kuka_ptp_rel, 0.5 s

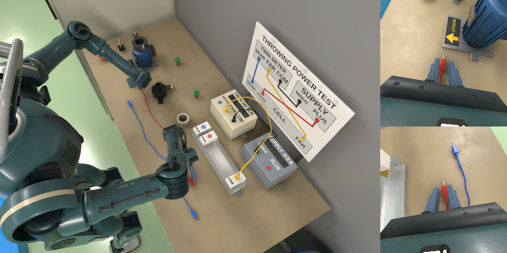R joints 81 9 -122 78 75 -99 -15, 449 -182 24, 0 -71 -70, -100 1 0, 21. L joints 82 44 -123 88 55 -89 -33, 453 419 24, 0 71 -70, 100 -2 -1, 21. Torso joints 426. Base. Camera 287 -506 1031, 23 46 -85, 88 -47 -1

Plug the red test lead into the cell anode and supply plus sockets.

R: PTP_REL {A1 -1.05, A2 -0.45, A3 -0.25, A4 -1.34, A5 -0.54, A6 0.62, A7 -0.26}
L: PTP_REL {A1 -0.99, A2 -0.59, A3 -0.05, A4 -1.22, A5 -0.24, A6 0.80, A7 0.12}
